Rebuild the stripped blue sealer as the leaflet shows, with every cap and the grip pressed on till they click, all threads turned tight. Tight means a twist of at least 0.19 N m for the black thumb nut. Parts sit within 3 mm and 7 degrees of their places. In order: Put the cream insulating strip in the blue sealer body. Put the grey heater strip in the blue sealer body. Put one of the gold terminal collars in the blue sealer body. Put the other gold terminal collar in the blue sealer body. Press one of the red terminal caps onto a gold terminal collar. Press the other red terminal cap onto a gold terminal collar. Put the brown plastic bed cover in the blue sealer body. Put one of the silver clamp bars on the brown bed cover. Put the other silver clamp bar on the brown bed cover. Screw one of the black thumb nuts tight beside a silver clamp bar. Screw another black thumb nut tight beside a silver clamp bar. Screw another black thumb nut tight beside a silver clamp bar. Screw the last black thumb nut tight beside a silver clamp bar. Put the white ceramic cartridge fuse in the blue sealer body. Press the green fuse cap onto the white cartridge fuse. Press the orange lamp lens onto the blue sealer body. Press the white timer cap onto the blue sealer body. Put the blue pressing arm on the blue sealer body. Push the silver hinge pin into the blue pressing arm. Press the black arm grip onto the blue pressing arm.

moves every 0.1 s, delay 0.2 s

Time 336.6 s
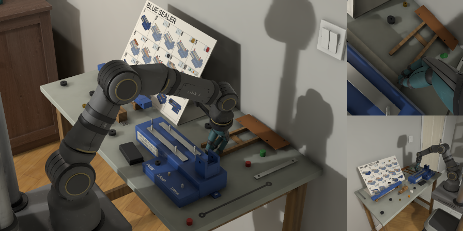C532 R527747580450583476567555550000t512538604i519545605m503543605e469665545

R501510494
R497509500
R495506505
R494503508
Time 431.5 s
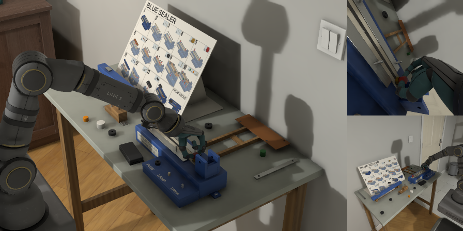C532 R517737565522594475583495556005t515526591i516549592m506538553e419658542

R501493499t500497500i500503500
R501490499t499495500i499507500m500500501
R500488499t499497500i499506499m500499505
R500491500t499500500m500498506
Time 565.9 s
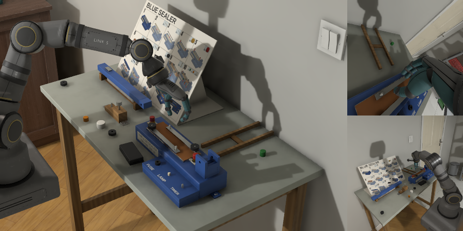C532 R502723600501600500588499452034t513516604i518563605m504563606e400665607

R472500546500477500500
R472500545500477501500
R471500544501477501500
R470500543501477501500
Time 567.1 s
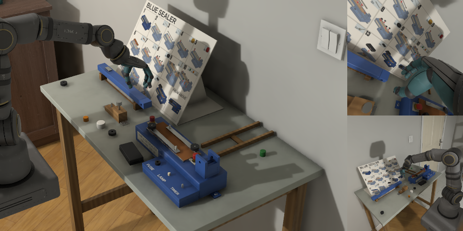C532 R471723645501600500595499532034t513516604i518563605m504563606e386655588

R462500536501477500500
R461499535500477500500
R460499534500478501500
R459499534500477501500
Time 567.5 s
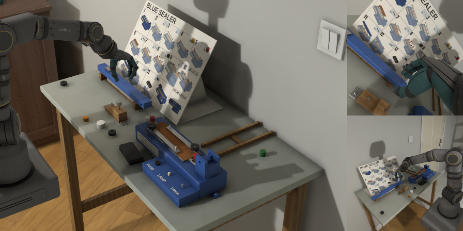C532 R458723657501600500583499556034t513516604i518563605m504563606e386655585

R459500533500477501500
R459500532500477500500
R458500531500477500500
R458501530500477500500
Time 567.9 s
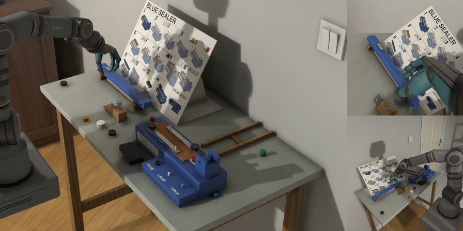C532 R442723670500600500562500578034t513516604i518563605m504563606e384655587

R460502528500477501500
R462503527501477501500
R465504525501477501500e493503516
R467506523500477500500
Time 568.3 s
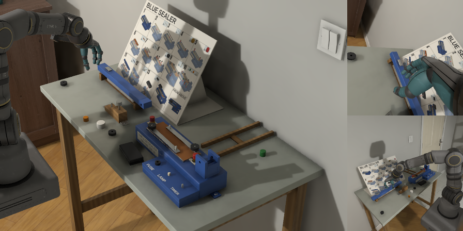C532 R428723681500600500539500592034t513516604i518563605m504563606e383656590

R470507522500477500500
R472509520500477500500
R472513520501477501500
R472517520500477501500
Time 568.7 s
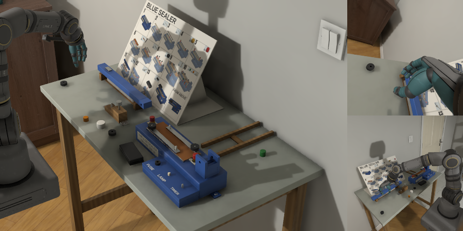C532 R418725688500600500516500599034t513516604i518563605m504563606e381657595

R473524519500477500500
R475530518500478500500
R481532513501480500500
R488531508501483501500
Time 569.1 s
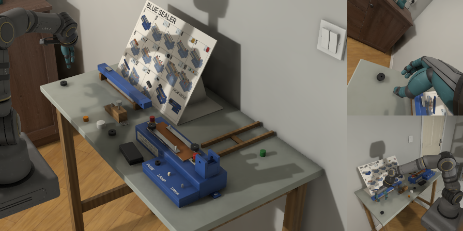C532 R407732695500600499485501599034t513516604i518563605m504563606e381660605

R494524504501487501500
R498517502500492501500
R500509500500496500500
R501504499500498500500
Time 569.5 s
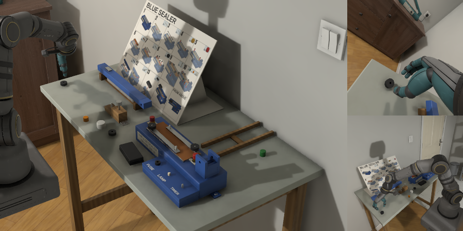C532 R402741698500600500468500595034t513516604i518563605m504563606e382663610

R501501499
hold
hold
hold
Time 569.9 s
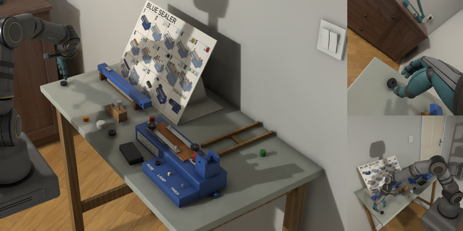C532 R402744699500600500464500593034t513516604i518563605m504563606e383664611

hold
R501499499
R501499498
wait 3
R499509498
R496518497
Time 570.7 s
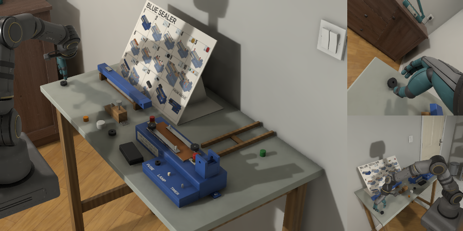C532 R402743698500600500464500593034t513516604i518563605m504563606e383664611

R496523497
R497520498
R499513499
hold
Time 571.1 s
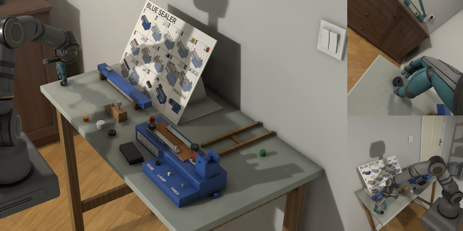C532 R401749698500600500464500593034t513516604i518563605m504563606e383664612

hold
R501500499
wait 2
Rt500505500i500494500m500494500
hold
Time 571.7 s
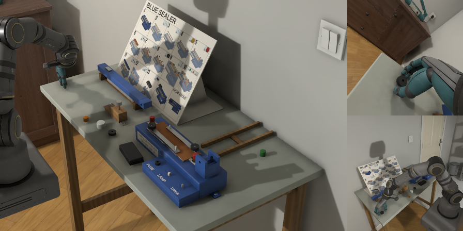C532 R401752698500600500464500593034t513516604i518563605m504563606e384665613

Ri500494500m500494500
Rt500504500i500494499m500494499
Ri500494500m500494500
Rt500504500i500495500m500494500
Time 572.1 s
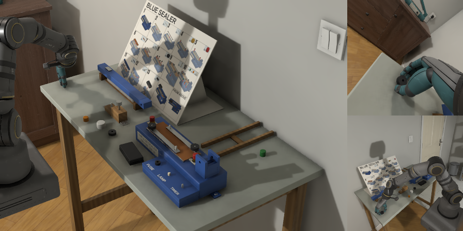C532 R401752698500600500464500593023t513521604i518556606m504557606e384665613

Rt500503500i500499500m500499500
Rt501509498i500496498m500499498
Rt501516496i499493497m500497498
Rt501517495i499491497m500495498
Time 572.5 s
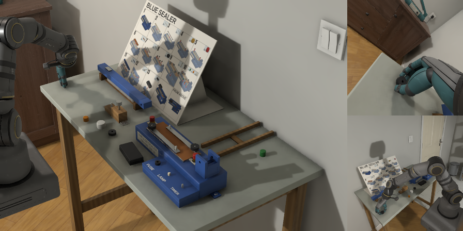C532 R401752698500600500464500593020t513521605i518554606m503553606e384665613

Rt501516495i499490497m500493498
hold
hold
R501491500
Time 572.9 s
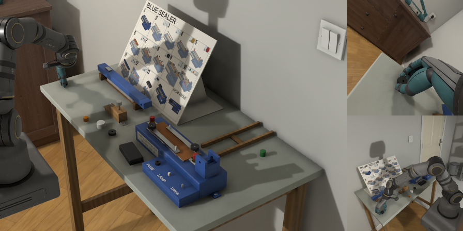C532 R401752698500600500464500593017t513524604i517553605m503554606e384665613

R501482500
R500469499e493493489
R501460499
R500454499
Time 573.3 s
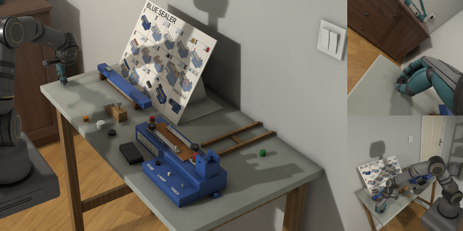C532 R401748698500600500464500593017t513524604i517553605m503553606e383664613

R501452499
R501456499
R501463500
R501473500
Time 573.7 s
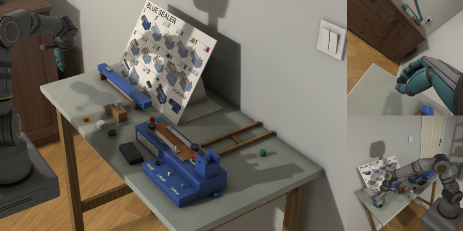C532 R401733698500600500464500593017t513524604i517553605m503553606e382662608

R501482500
R500490499
hold
R501498499
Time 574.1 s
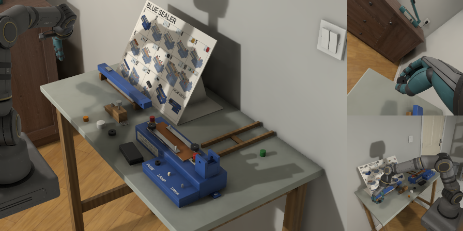C532 R401724698500600500464500593017t513524604i517553605m503553606e382660605

hold
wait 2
B498497500
B493489500
B486478500
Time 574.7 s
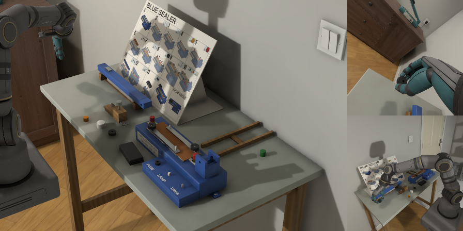C532 R401724698500600500464500593017t513524604i517553605m503553606e382660604

B480468499
B474459499
B470452500
B467448500
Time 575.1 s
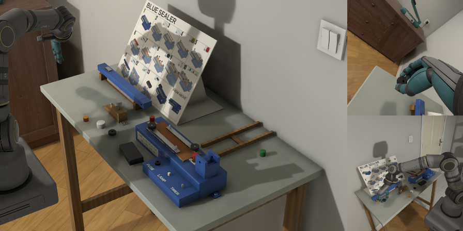C532 R401724688500600500464500593017t513524604i517553605m503553606e382660594

B467448499
R500500500 B468450499
B471455499
B476462500
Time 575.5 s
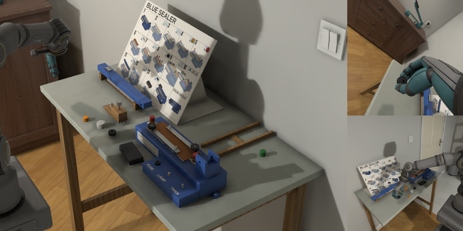C532 R401723662500600500464500593017t513524604i517553605m503553606e382660569

Rt500515496i500490497m501493497 B482471500
B489482500
hold
hold
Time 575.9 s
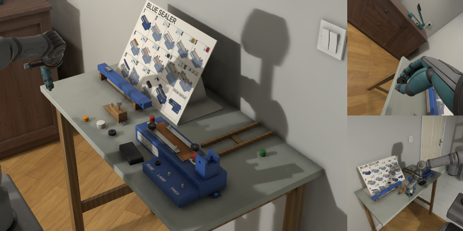C532 R402723640500600500465500594017t513523604i518553605m503553606e382660547

hold
hold
hold
hold
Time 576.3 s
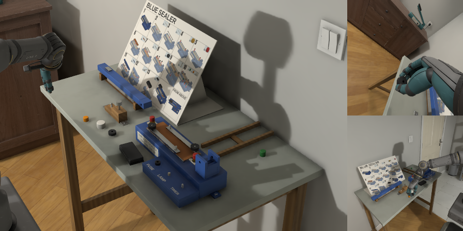C532 R402724640500600500465500594017t512523604i518552605m504553605e382660547

hold
R502499500t502516495
R507499500500501500500
R517498501500502500500
R529498502500504500500e510504507
R543497502500506500500e517506509
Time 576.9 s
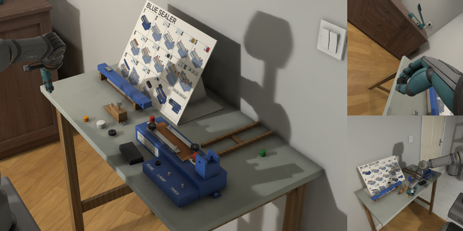C532 R402724640500600500465500594017t512523604i518552605m504553605e382660547

R556497501500508500500e523508511
R568497498500510500500e528510511
R578497493501511500500e534512510
R588497485501513500500e539514506
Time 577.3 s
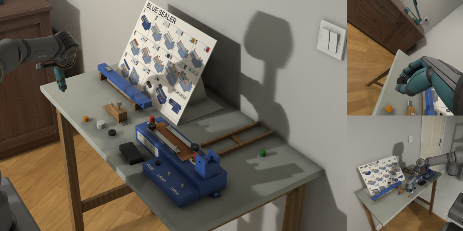C532 R415723641500600500470500596017t512523604i518552605m504553605e387662550

R595496476501514500500t503516495e544515502
R599496467500515500500e547516496
R600496458500516500500e548517491
R597496449500517500500e546518485
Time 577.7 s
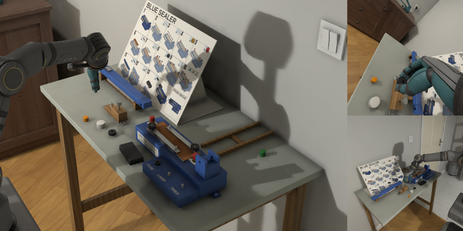C532 R443722637500600500484500599017t512523604i518552605m504553605e399667553

R590495443500517499500e542518481
R579495441500516499500e537516478
R567495444500514499500e531515479
R552495451500512500500e524512481
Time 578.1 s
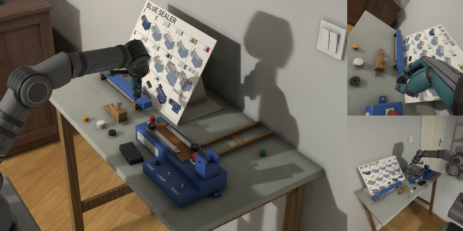C532 R476721622500600500503500600017t513523604i518552605m504553605e416673549

R536496463500508500500
R521498477500505500500
hold
hold
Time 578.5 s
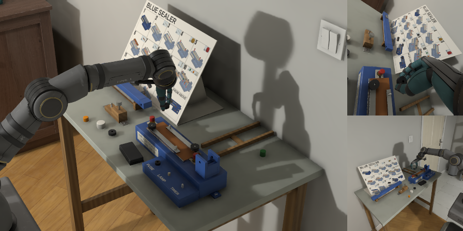C532 R496719605500600500518500598017t513523604i518552605m504553605e425677543

hold
hold
hold
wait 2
R499500501
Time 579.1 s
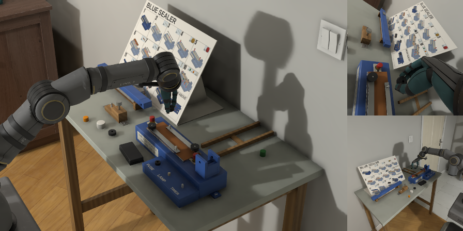C532 R498719603500600500520500598017t513523604i518552605m504553605e426678542

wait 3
R500499499
hold
R500500499
R500507500
R500515500
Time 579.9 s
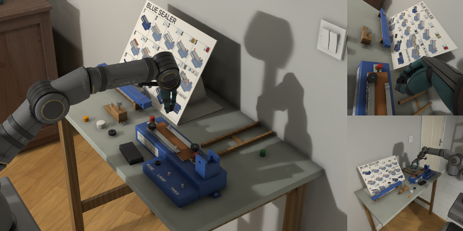C532 R498719603500600500520500598017t513523604i518552605m504553605e426678542

R500522500
R501526499
R500524499
R500519499
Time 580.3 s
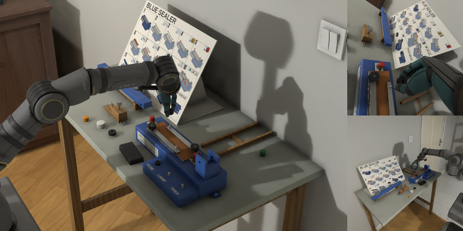C532 R497724603500600500520500598017t513523604i518552605m504553605e426678542

R500511500
hold
hold
hold
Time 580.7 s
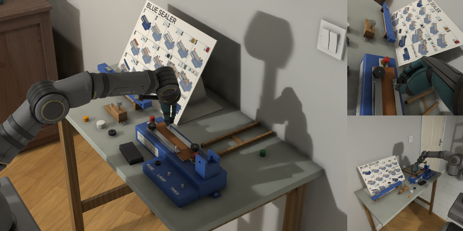C532 R498730603500600500520500598017t513523604i518552605m504553605e426678541

R500501500
R500503500
R500504500
R500504500
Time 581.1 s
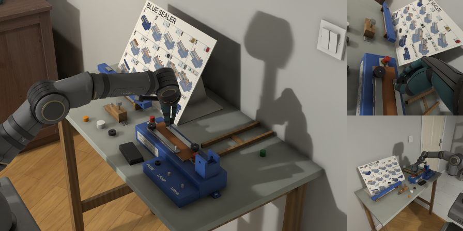C532 R498731603500600500520500598017t513523604i518552605m504553605e426678542

R500503500
R500503500
R500503500
hold
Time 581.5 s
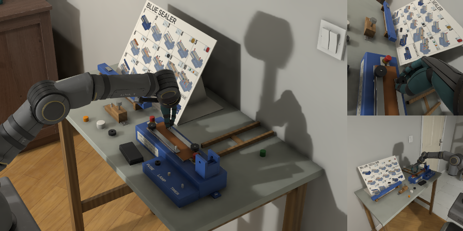C532 R498732603500600500520500598017t513523604i518552605m504553605e426678542

hold
hold
R500501499
R500502499
R500504499
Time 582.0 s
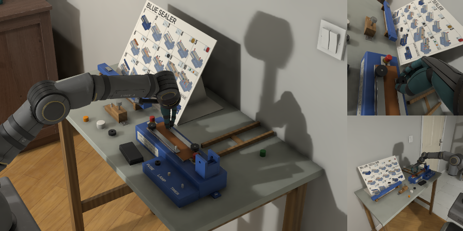C532 R498733603500600500520500598017t513523604i518552605m504553605e426678542

R500504500
R500504500
hold
hold
